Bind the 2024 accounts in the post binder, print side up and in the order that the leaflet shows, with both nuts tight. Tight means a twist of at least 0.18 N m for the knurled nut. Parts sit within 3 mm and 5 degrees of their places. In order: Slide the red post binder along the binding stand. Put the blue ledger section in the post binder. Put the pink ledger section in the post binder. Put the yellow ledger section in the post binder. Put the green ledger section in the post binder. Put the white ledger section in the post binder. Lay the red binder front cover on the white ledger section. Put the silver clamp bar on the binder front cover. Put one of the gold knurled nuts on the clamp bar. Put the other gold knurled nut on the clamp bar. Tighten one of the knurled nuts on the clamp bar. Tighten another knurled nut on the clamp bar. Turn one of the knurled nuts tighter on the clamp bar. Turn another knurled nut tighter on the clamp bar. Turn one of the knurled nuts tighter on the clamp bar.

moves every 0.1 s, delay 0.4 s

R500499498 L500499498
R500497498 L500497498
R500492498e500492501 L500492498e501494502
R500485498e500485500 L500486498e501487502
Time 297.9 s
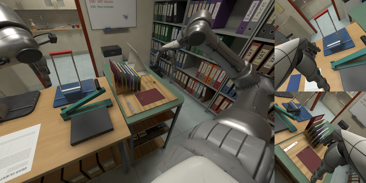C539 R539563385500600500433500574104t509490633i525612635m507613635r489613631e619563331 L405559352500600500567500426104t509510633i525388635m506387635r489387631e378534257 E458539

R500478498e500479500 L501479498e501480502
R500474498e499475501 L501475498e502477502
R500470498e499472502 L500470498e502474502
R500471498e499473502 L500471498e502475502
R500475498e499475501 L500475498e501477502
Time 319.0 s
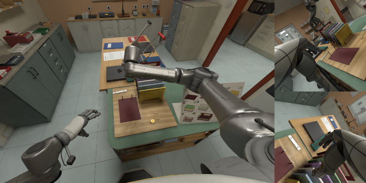C548 R490618394521597512449501586075t511506634i526596635m506598635r489543571e576581340 L442635314517589542468545417104t509510633i525388635m506387635r489387631e359598215 E490548

R502536499t501509500i500489500m500489500
R501512499t501508500i500495500m500495500
Rt500502500i500496500m500496500
Rt500502500
Rt500503499i500497499m500496499r500500499
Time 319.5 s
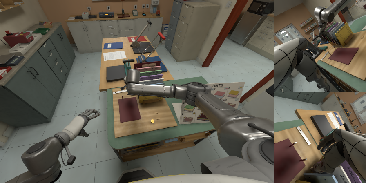C548 R490649394521597512449501586042t514522634i526579635m506580635r489543571e575597333 L442635314517589542468545417104t509510633i525388635m506387635r489387631e359598215 E490548

Rt500500501i500499500m500499500r500501500
Rt500501500m500499500
R501499500t500506499i499497500m500497499r500500499
Rt500501500i500501500m501500500r500499500
hold
Rm500502501r500500501
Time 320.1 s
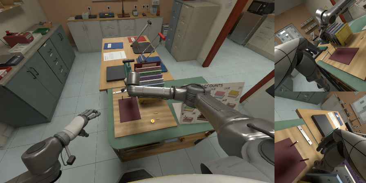C548 R490650394521597512449500586030t515527634i526573635m506573635r489544571e575599332 L442635314517589542468545417104t509510633i525388635m506387635r489387631e359598215 E490548

hold
R502506499t500499500
R502519499
R502527500
R502527500
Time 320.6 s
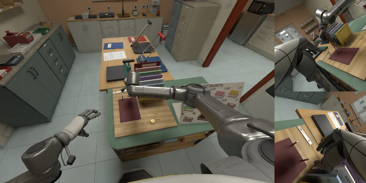C548 R490650394521597512449500586029t515529634i526574635m507573635r489543571e575599332 L442635314517589542468545417104t509510633i525388635m506387635r489387631e359598215 E490548

R502523499
R502519499
R501515499
R501514499e496504498
R501511499
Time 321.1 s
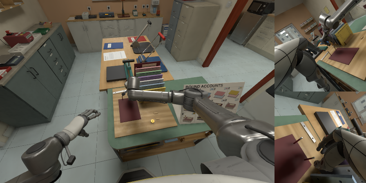C548 R490661394521597512449501586030t515528634i526574635m507573635r489543572e574603330 L442635314517589542468545417104t509510633i525388635m506387635r489387631e359598215 E490548

R501505499
hold
hold
hold
Rt501504500i500497500m500496500
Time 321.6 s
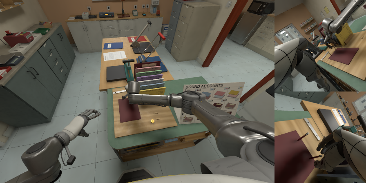C548 R490669394521597512449500586030t515528634i526574635m507573635r489543572e572606328 L442635314517589542468545417104t509510633i525388635m506387635r489387631e359598215 E490548

Rt501505500i500496500m500495500
Rt501505500i500496500m500495500
Rt501504500i500496500m500495500
Rt501504500i500496500m500495500
Rt501504500i500496500m500495500
Rt501504500i500496500m500495500
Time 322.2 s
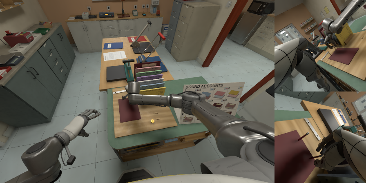C548 R490669394521597512449500586022t515531634i526571635m507569635r489543572e572607327 L442635314517589542468545417104t509510633i525388635m506387635r489387631e359598215 E490548

Rt501504500i500495500m500495500
Rt501504500i500495500m500494500
Rt501504500i500495500m500494500
Rt500499500i500495500
Ri500495500
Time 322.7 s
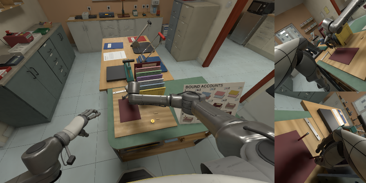C548 R490669394521597512449500586010t516538634i526565635m507562636r489543572e572607327 L442635314517589542468545417104t509510633i525388635m506387635r489387631e359598215 E490548

Rt500502500i500498500
Rt501507498i499499499m500497498r500500499
Rt501512497i499498498m500495497r500500497
Rt501513496i499497498m500495497r500500497
Rt501510497i499495498r500500497
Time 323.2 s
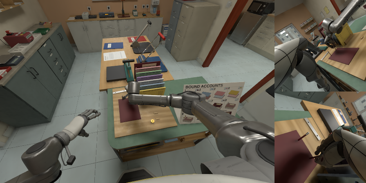C548 R490669394521597512449500586002t516538634i526557636m507555636r489543572e572607328 L442635314517589542468545417104t509510633i525388635m506387635r489387631e359598215 E490548

R502499495t501509497i499495499r500500497
R503499488t500509497r500500497
R504499481t500508497r500500497
R504498477t500505498i499497498m500499500r500501497
R504499476t500505499r500501497
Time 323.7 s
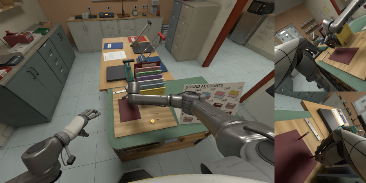C548 R490669394521597512449500586000t518544633i526558635m507551633r489543568e572607327 L442635314517589542468545417104t509510633i525388635m506387635r489387631e359598215 E490548

R504499476t500505499i499497499r500501497
R505499476t500505498r500501498e509503495
R505499476
R504499481t500505498i499495498m499497499r500502499
R502499490t500505498
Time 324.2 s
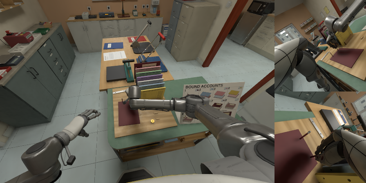C548 R492669384521597513449500586000t518545634i526558635m507552634r489544563e577610324 L442635314517589542468545417104t509510633i525388635m506387635r489387631e359598215 E490548

R501499497t500505499i499496499
hold
Rt500505498
Rt500503499i499499500m500501500r500499501
Rt499495500i500507500m501509501r500498504
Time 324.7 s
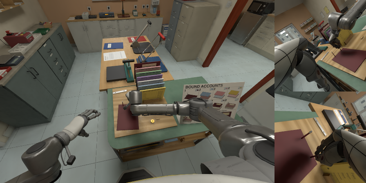C548 R493669375521597512449500586000t518545633i526557635m506551634r489547561e581612322 L442635314517589542468545417104t509510633i525388635m506387635r489387631e359598215 E490548

Rt498486501i501513500m501518502r500499506
Rt497483501i502515500m501521502r500497508
Ri500512500m500515500r500498507
Ri499506500m500506499
Ri499502500
hold
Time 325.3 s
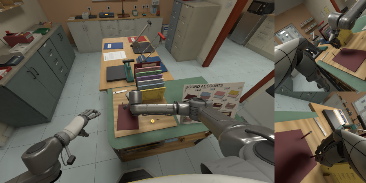C548 R493669376521597512449500586005t517540634i526562635m507560635r489545565e581612322 L442635314517589542468545417104t509510633i525388635m506387635r489387631e359598215 E490548

hold
hold
R501496499
R501490499
R501482499
R501473499
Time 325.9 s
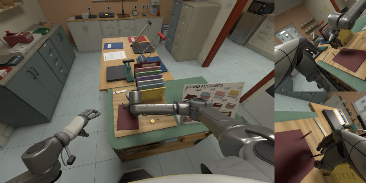C548 R493669376521597512449500586030t515527634i526574635m507574635r489543571e581612322 L442635314517589542468545417104t509510633i525388635m506387635r489387631e359598215 E490548

R502463499e504484511
R503453500501501501500e506481513
R510448501503504505500e513483508
R520447501506508509500e524489500
R534455506509511513500e535495489
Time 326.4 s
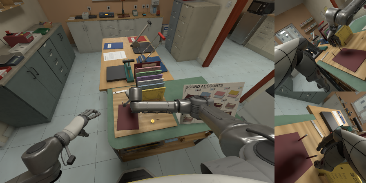C548 R493660375521597512449500586030t515527634i526574635m507574635r489543571e582609323 L442635314517589542468545417104t509510633i525388635m506387635r489387631e359598215 E490548

R547468513510513515500e544500479
R554480520510513515500e547501473
R556490525509511512500e545499472
R553495527507508509500e538497475
R547497526505506507500e531495479
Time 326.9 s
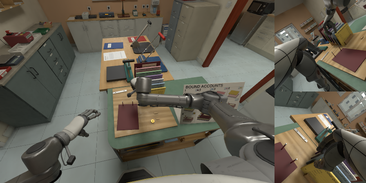C548 R503636378508597521461484591030t515527634i526574635m507574635r489543571e592603324 L442635314517589542468545417104t509510633i525388635m506387635r489387631e359598215 E490548

R534498519504505505500e521495486
R517499508
hold
hold
hold
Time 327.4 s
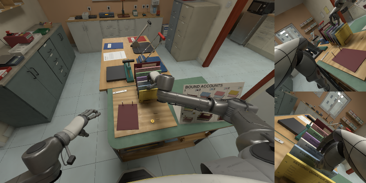C548 R526631390495595532479468592030t515527634i526574635m507574635r489543571e613602311 L442635314517589542468545417104t509510633i525388635m506387635r489387631e358598215 E490548

hold
hold
R500499499
hold
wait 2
Rt500499500i500502501
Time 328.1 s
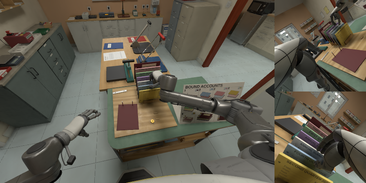C548 R530631393494594534482466592030t515527634i526574635m507574635r489543571e616601309 L442635314516589542468545417104t509510633i525388635m506387635r489387631e358598215 E490548

Rt499492501i500511502m500506501r500499505
Rt496478501i500524502m500519502r499502528
Rt495469499i499529500m500531501r498524552
Rt496475498i499526497r498562552
Rt497483497m499520498r500561530
Rr501540507
Rr501517498
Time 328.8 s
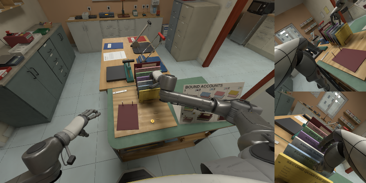C548 R530631393494594534482466592060t512513636i526592638m507586637r489541590e616601309 L442635314516589542468545417104t509510633i525388635m506387635r489387631e359598215 E490548

Rr501509498
hold
Rt501507501i500494501m500496500r500496500
Rt502510501i500491501m500493500r500491500
Rt502512501i500489500m500490500r500489500
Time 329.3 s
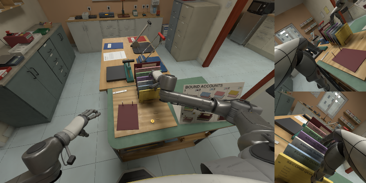C548 R530631393494594534482466592104t509491633i525612635m506612635r488607632e616601309 L442635314516589542468545417104t509510633i525388635m506387635r489387631e359598215 E490548

Rt502511500i500490500m500489500r500489500
Rt502510500i500490500m500489500r500489500
Rt502511500i500489500m500489500r500489500
Rt502511500i500489500m500489500r500490500
Rt502511500i500489500m500489500r500490500
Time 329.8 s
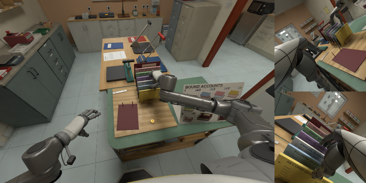C548 R530631393494594534482466592084t511502634i525601635m506603635r489602631e616601309 L442635314516589542468545417104t509510633i525388635m506387635r489387631e359598215 E490548

Rt502509500i500490500m500489500r500490500
Rt500502500i500495500m500495500r500495500
Rt500502500i500496500m500495500r500496500
Rt500499500i500499500m501500500
Rt500506499i500495499m500498500
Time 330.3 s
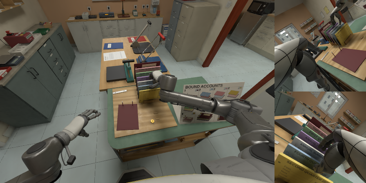C548 R530631393494594534482466592053t513517634i525585636m506587635r489587631e616601309 L442635314516589542468545417104t509510633i525388635m506387635r489387631e359598215 E490548

Rt500500501i500499500m500499500
Rt500501500i500499500m500499500
Rt500507499i500497499m500497499
Rt500501500i500501500m500499500
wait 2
Rt502514500i500503500m500502500
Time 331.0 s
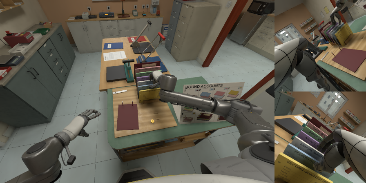C548 R530631393494594534482466592040t514522634i525577635m506579635r489579631e616601309 L442635314516589542468545417104t509510633i525388635m506387635r489387631e359598215 E490548

Rt502515500
Rt503515500
Rt502513498
hold
hold
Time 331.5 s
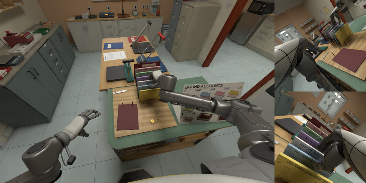C548 R530631393494594534482466592036t515526634i525579635m506579635r489579631e616601309 L442635314516589542468545417104t509510633i525388635m506387635r489387631e359598215 E490548

Rt500502500
hold
hold
hold
R501512499
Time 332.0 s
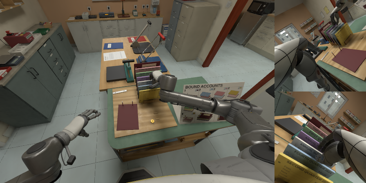C548 R530631393494594534482466592018t518546633i525580635m506580635r489579631e616601309 L442635314516589542468545417104t509510633i525388635m506387635r489387631e359598215 E490548

R501523499
R500524499
R500518499
R501514498
R501511498
R500509499
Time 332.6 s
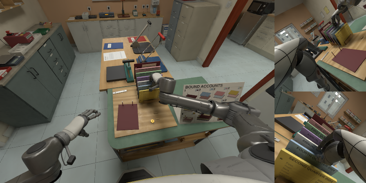C548 R530637393494594534482466592017t518547633i525580635m506580635r489579631e615603308 L442635314517589542468545417104t509510633i525388635m506387635r489387631e359598215 E490548

R500508499
hold
Rt500499500
R501500499
Rt500499499
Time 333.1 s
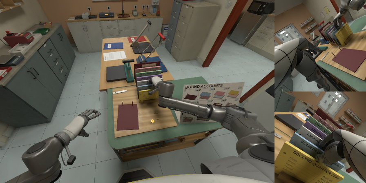C548 R530644393494594534482466592017t518547633i525580635m506580635r489579631e614608305 L442635314516589542468545417104t509510633i525388635m506387635r489387631e358598215 E490548

Rt500502498i500492500m500492500r500495500
Rt503514493i501494501m500492501
Rt506527485i501494501m500492500
Rt506526484i500493500
R500499499t506525482i499491499m500492498r500496500
Rt506525481m500488497r500492499
Rt506525479r500488498
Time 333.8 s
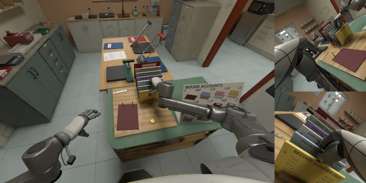C548 R530645393494594534482466592004t520554629i525575636m506574636r489576631e614608305 L442635314517589542468545417104t509510633i525388635m506387635r489387631e359598215 E490548

Rr499487497
Rt506524480
Rt506524481
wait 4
R500498499
hold
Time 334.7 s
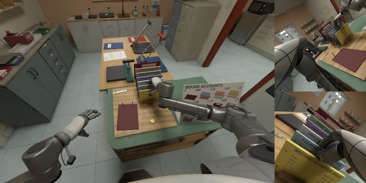C548 R530645393494594534481465592000t521561626i526576637m507576637r488577632e614608305 L442635314516589542468545417104t509510633i525388635m506387635r489387631e358598215 E490548

hold
R500492498
R500485498e501493507
R498475498e501488511
R495465498500502500500e499486514
R489454497e495484519
R483449495e490483523
R480447494499501501500r502504500e487481525
R481447492497503503500r503506500e485481525 L500499499
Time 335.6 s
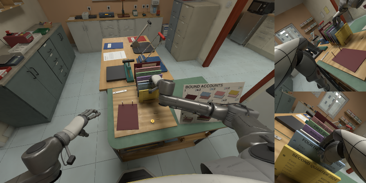C548 R529638392493594534482465592000t521561626i526576637m507576637r488577632e615605307 L442635314516589542468545417104t509510633i525388635m506387635r489387631e358598215 E490548

R483452487492507507500r504507499e481485524
R485459481488511511500e479490521
R485473478485513514500t505522483m500488496r500499499
R485488477484514515500t505521483r498496500
R484501478484514515500
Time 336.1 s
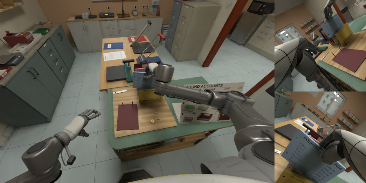C548 R521612390492595531487468594000t521562625i526579637m507576637r490577632e610596318 L442635314516589542468545417104t509510633i525388635m506387635r489387631e359598215 E490548

R485509479484514514500
R485515479484514514500r498496501
R486519480484514515500r498493501
R487522480484514515500r498492500
R488524480484514515500r499491499
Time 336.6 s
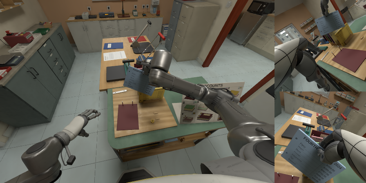C548 R512605378471595510515494599000t521563624i526579637m507576637r490577631e599598324 L442635314516589542468545417104t509510633i525388635m506387635r489387631e359598215 E490548

R489526481484514514500r500492497e487528480
R490528482484514514500r502494497
R491530483485514515500
R493531484485513515500
R494532484485513515500
